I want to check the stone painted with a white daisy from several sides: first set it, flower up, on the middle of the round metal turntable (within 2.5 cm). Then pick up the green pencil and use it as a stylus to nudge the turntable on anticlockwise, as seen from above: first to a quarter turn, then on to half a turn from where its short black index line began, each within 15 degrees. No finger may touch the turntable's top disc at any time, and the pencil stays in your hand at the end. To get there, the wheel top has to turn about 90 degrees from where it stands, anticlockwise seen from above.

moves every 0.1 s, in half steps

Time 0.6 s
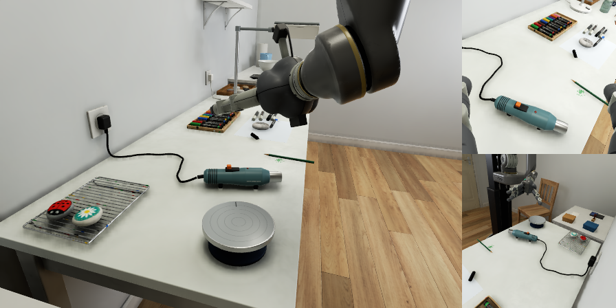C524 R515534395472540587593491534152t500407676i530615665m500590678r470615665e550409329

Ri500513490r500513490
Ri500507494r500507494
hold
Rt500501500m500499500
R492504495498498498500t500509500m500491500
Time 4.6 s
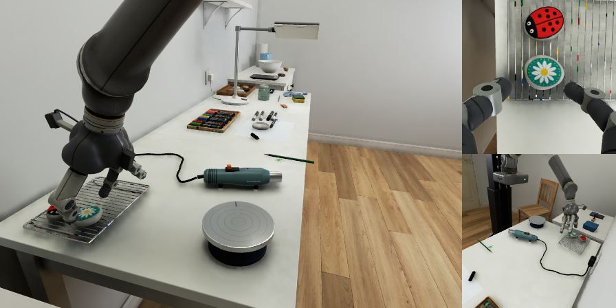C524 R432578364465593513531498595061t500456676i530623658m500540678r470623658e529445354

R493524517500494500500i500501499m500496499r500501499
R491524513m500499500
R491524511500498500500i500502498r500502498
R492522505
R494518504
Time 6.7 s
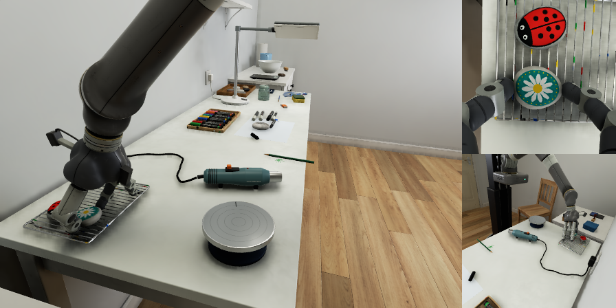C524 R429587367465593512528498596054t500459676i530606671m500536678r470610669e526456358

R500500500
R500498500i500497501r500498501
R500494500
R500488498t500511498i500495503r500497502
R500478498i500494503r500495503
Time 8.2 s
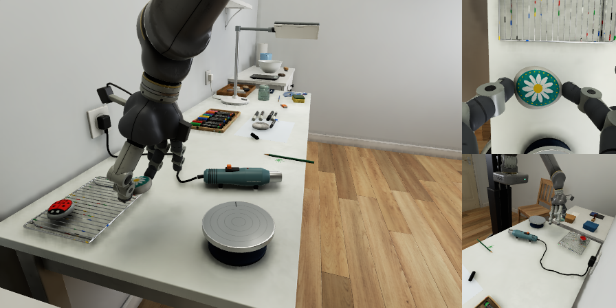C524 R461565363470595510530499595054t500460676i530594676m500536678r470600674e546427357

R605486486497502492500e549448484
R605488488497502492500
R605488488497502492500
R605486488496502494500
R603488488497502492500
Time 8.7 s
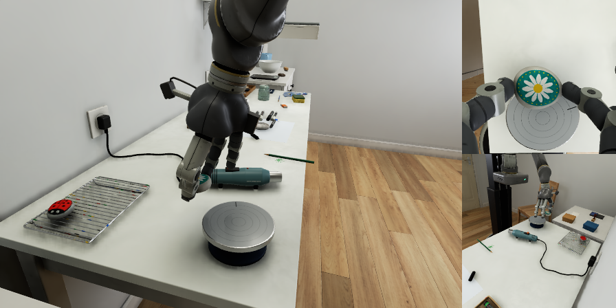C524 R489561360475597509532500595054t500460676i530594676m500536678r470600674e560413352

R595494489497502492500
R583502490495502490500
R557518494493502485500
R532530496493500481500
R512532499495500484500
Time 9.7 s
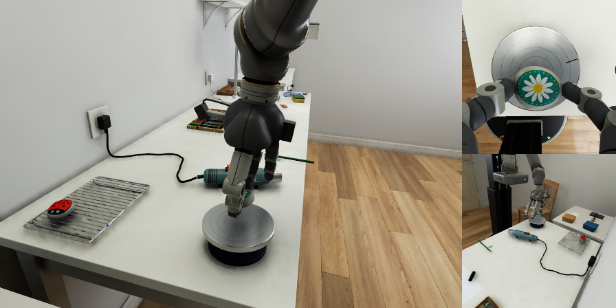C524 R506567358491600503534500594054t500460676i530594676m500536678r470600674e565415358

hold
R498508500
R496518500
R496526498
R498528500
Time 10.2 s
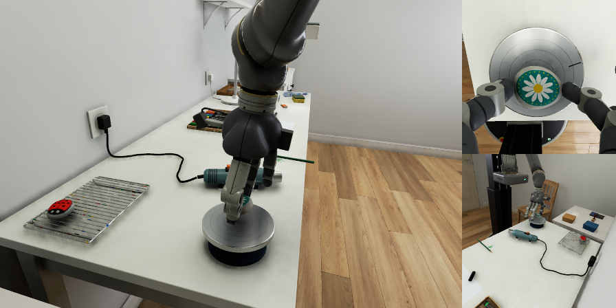C524 R505572358491600503533500594054t500460676i530594676m500536678r470600674e562417359

R496524500
R496520500
R498514498502500500500
R500508500
hold
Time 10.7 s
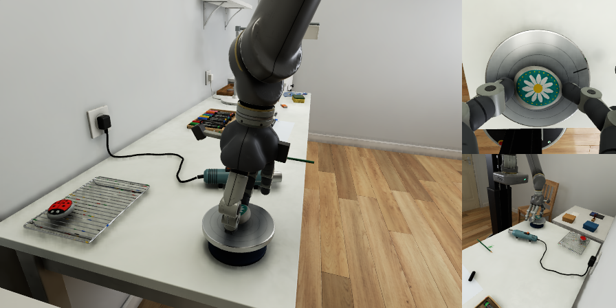C524 R505576358491600504533500594054t500460676i530594676m500536678r470600674e557420359

R500500500
hold
hold
Rt500508499m500489498r500499500
Rt500503500m500496500
Rt500499500m500501500r500501500
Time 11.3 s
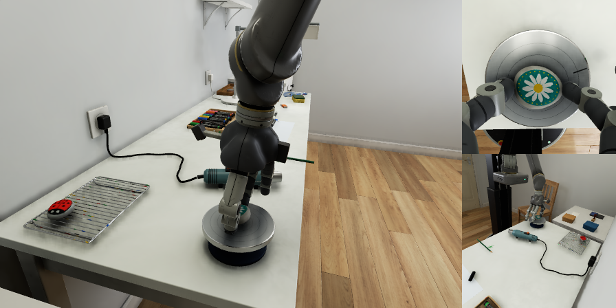C524 R505576358491600504534500594055t500459676i530594676m500537678r470599674e557420359

Rt500498500m500502500
Rt500497500m500503500
Rt500495500i500509496m500506500r500506496
Ri500516491r500511493
Ri500517491r500512492
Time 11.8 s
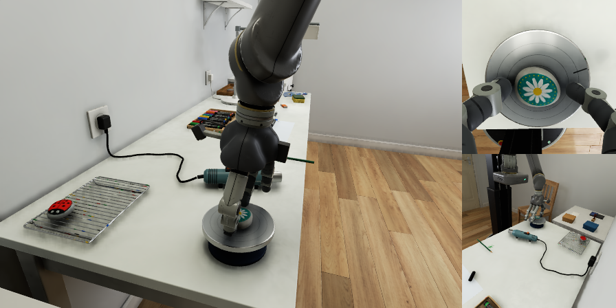C524 R505576358491600504534500594065t500455676i530605670m500543678r470609670e557420359

Ri500516490m500502500r500513491
Ri500513491r500511491
Ri500511492r500510492
R500494500i500507494r500505496
R500486500
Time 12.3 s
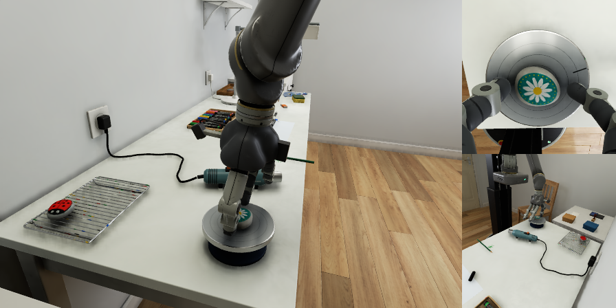C524 R505575358491600504534499594067t500454676i530622659m500544678r470622659e558420359

R500472500i500502498r500503497e519482493
R500462500i500503497e527478492
R500456500e535476493
R500458500i500505496r500501499e535478493
R500466500
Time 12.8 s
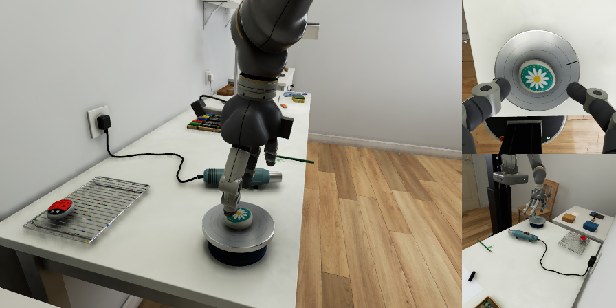C524 R505565358491599504534499594067t500454676i530623659m500544678r470624657e565414356

R500476500i500504497
R500488500i500501499
R500496500
hold
hold
Rt500497501i500502498m500503501
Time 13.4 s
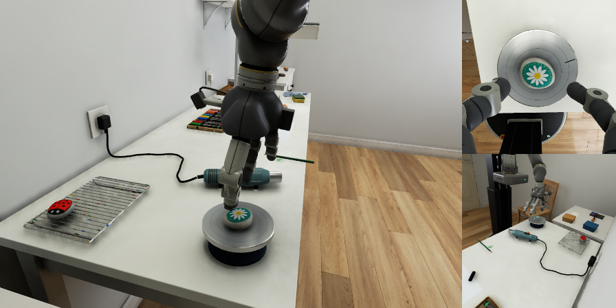C524 R505562358491600504534500594067t500454676i530623659m500544678r470625657e568412356

Rt500486504m500514503
Rt500469504m500529503
Rt500460499i500503497m500533500
Rt500468497m500531497
hold
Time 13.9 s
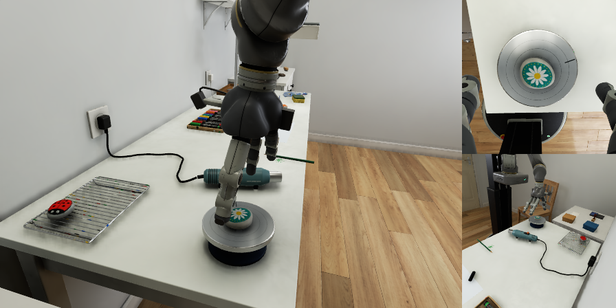C524 R505562358491600504534500594149t500413678i530622659m500585680r470625657e568412356

Rt500491498m500510498
Rt500496498m500503499
hold
R503498508502500502500t500508499i500502498m500492500
R512496523506500506500t500511500m500488500
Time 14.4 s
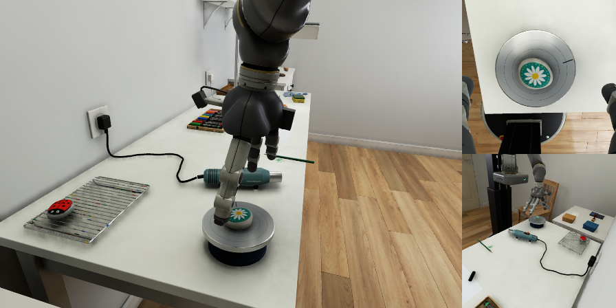C524 R505562359490599505534499594149t500413677i530622660m500585679r470624657e568412356

R521494538507500511500t500511499m500489499
R528492552511500513500t500509499i500503497m500490499
R531492563513500513500t500507499m500489499
R531494565511500511500t500507500m500488500
R531498565510500507500t500507500m500488500
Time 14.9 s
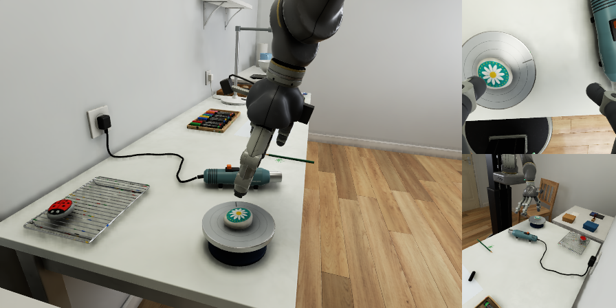C524 R513560375479597514534493594117t500426676i530621660m500566678r470625657e573408352

R531500565510502505500t500507500m500487500
R531500565508502503500t500508500m500488500
R531500565508500499500t500508500m500488500
R531502567506502498500t500509500m500488496
R529502566506502498500t500509500m500488492
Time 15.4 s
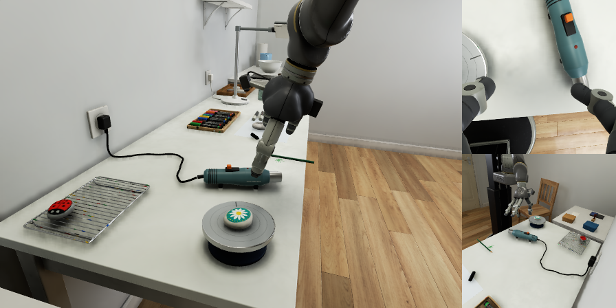C524 R521561393479596521535488593086t500437676i530621660m500546675r470625657e578408355

R529502564506500498500t500510500m500487485
R529502564506500498500t500510500m500488487
R531504567504502498500t500510500m500489491
R531504567504502498500t500510496m500490496e524514528
R531502565t500512490m500494499e528516528
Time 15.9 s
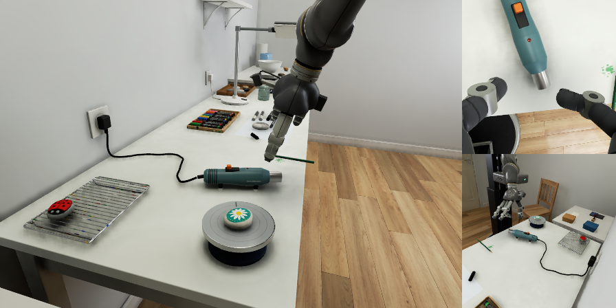C524 R529562411480595525535483592052t500452674i530621660m500528660r470625657e585412363

R529502564502500496500t500511485m500495500e536520533
R531502567t500512485m500495500e541524535
R529502566500502496500t500510491m500495500e542526533
R529502564500502496500t500508496e542528533
R529502564500500496500t500506499
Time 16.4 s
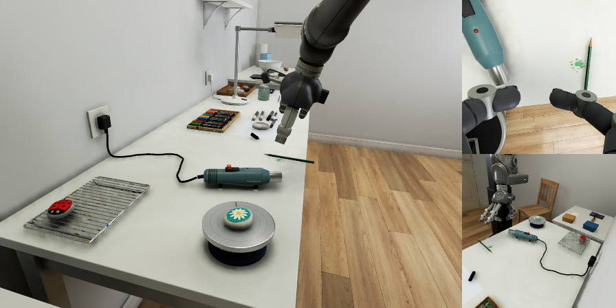C524 R538563429484596525535482592029t500469657i530621660m500521660r470625657e596419373

R531504567500500496500t500505500
R531504567498500496500
R529504564496502494500i500503497m500497499r500499501
R529508564496502494500t500503500i500504496m500499500r500501500
R525516564496500494500t500501500i500504496m500498499r500500501
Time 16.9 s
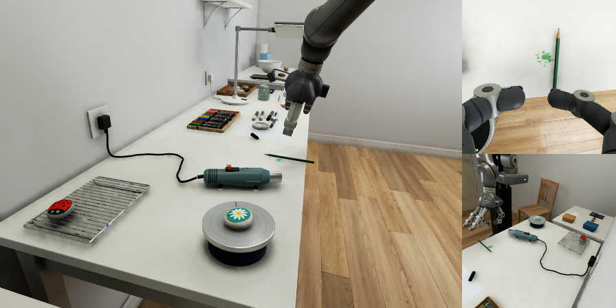C524 R546565447489597522534483592023t500473658i530620661m500520660r470625657e606429382

R523528562494500494500t500504499i500502498m500496498r500496503
R518540554490500493500t500501500i500504496m500500499r500499500
R513552543488500493500t500503500i500503497m500503501r500502498
R508558533490500493500i500503497r500503498
R502558522490500495500m500502501
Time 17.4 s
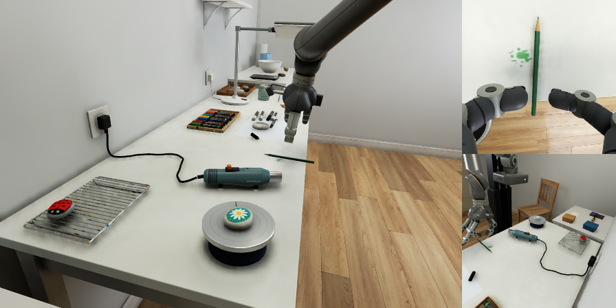C524 R550578459495599512533490594021t500476658i530618663m500521660r470625656e607447393

R499548514492500495500t500501500i500503497
R499534508494500498500i500503497
R498518502498500498500
Ri500505496
R498500500i500506495
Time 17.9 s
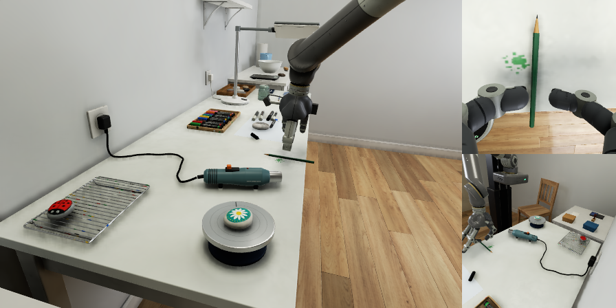C524 R550584460497600508533493594021t500477658i530617664m500521660r470625657e605456396

Ri500506495
Ri500505496
R500506500i500505496
R496514500500502500500i500504496
R494524500
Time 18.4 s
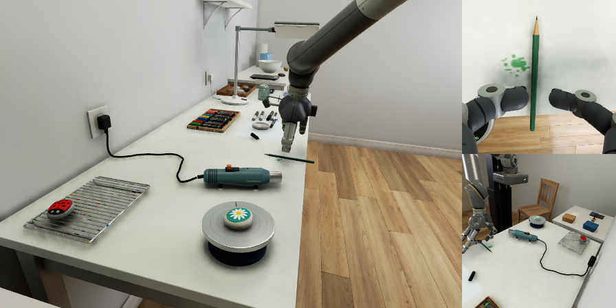C524 R549586461497600508534493594021t500477658i530622660m500521660r470625657e604457397

R494532500i500503497
R496536500i500503497
R498530500
R498522500
R500514500i500503497
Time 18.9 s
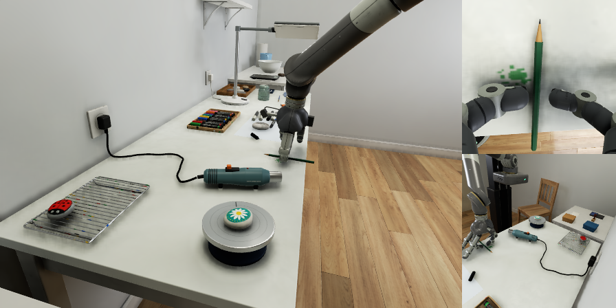C524 R548594460497600508534493594021t500477658i530620661m500521660r470625657e602463398

R500508500
Ri500503497
Ri500503497
Ri500503497
Ri500507494
hold
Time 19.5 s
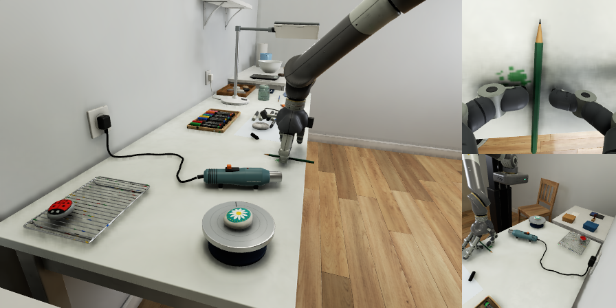C524 R548595461497600508534493594021t500477658i530620661m500521660r470625657e602464399

R500502500i500508493
Ri500503497
hold
Rt500505500m500495500
hold
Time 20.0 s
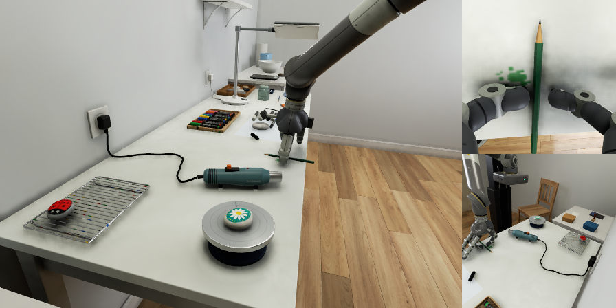C524 R548595461497600508534493594017t500479658i530625657m500519660r470625657e602464399

Rm500495500
Rt500503500m500495500
Rt500503500m500495500
Rt500503500m500495500
Rt500504500m500495500
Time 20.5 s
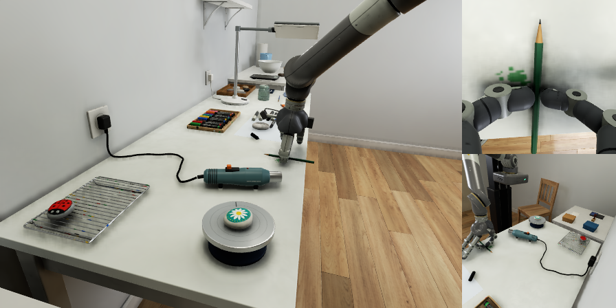C524 R548595461497600508534493594004t500484658i530625657m500511660r470625657e602464399

Rt500504500m500495500
Rt500504500
R500502500t500501500m500499500
Rt500501499i500498501m500497498r500499501
Rt500502498i500493506m500494496r500496504
Rt500503498i500493506m500493496r500491507
Rt500504498i500492506r500491507
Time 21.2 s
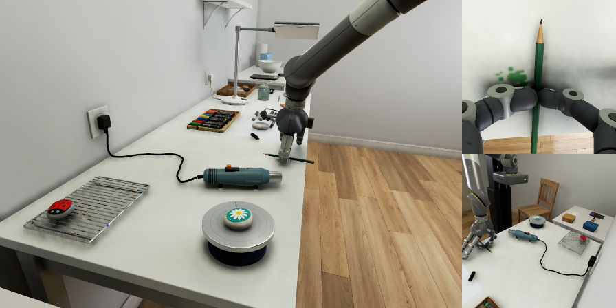C524 R548595461497600508534493594000t500486658i530620661m500509660r470620661e602464399

Ri500492506r500492506
Ri500492506r500492506
Ri500492505r500492505
R500498500t500506497i500492505m500490494r500492505
R500492500i500492505m500489494r500492505
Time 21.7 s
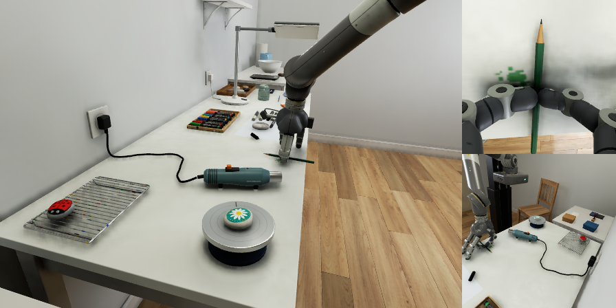C524 R548595461497600508534493594000t500486658i530607670m500508660r470609669e602464399

R500480498t500507496i500492505m500488493r500492505
R500466498i500493504m500487493r500493504
R500450500500498498500t500508496m500487492
R498440498500496496500i500497501r500496502
R497430490500494496500i500497501r500497501
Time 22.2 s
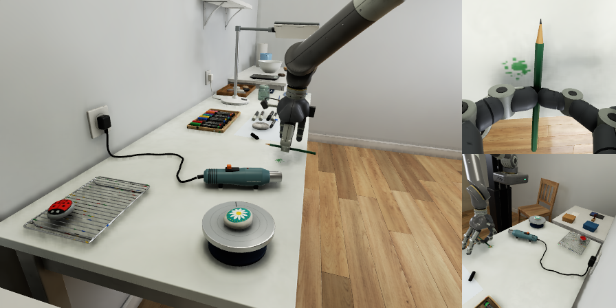C524 R548587460498600509533492594000t500486658i530599675m500508660r470601674e603456396

R494422475498490494500
R491422455501484490500i500498501r500497501
R485436431501480486500
R480452414501478484500r500497501
R479468406501476484500
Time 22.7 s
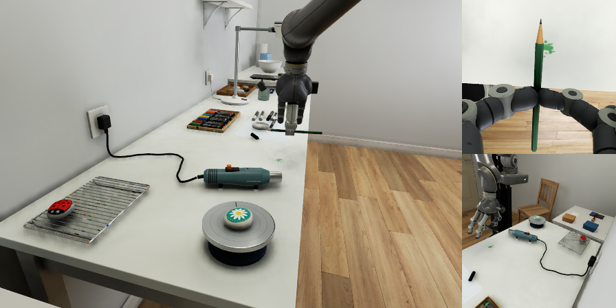C524 R546567446507599511517488598000t500486658i530595676m500508660r470596676e601438388

R480478400501476482500
R480484398503476482500
R480486400503474484500
R482488398503474484500
R482490398505476484500
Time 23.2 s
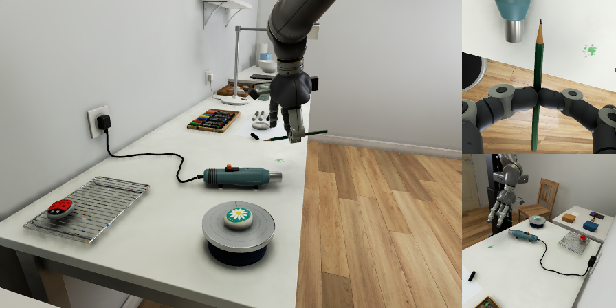C524 R541562419518597518491483598000t500486658i530595676m500508660r470594676e590424377

R480492398505476484500
R480496398505476484500
R482498398507476485500
R482500400507474485500
R480500400507474485500
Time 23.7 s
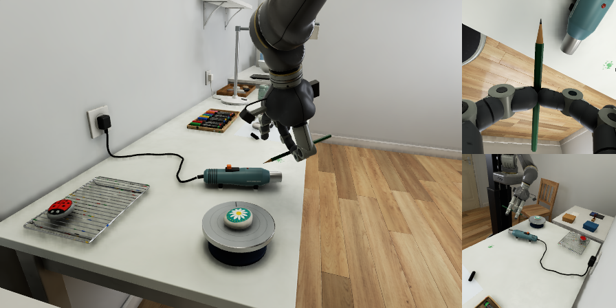C524 R536560391526592531465479591000t500486658i530595676m500508660r470594676e575417365

R483506408507478486500
R486514423507480488500e445510482
R490524443505484490500
R493534465502488494500
R497536482500494496500
